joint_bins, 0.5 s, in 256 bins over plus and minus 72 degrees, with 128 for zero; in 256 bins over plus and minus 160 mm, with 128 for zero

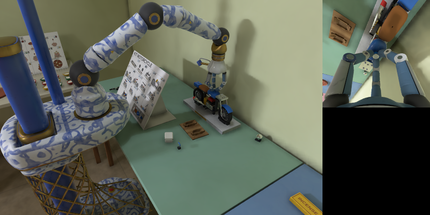R joints 13 49 3 66 -2 64 -9, 635 -123 167, 0 0 -100, 100 -3 0, 14, tips 0 -16 146, 13 7 147, -13 7 146. Torso joints 574. Base. Camera -49 -832 674, 40 74 -54, 87 -49 -3

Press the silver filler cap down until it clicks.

128 128 128 128 128 128 128 41 128 125 128 132 130 128 125 130 128 128 128 128 128
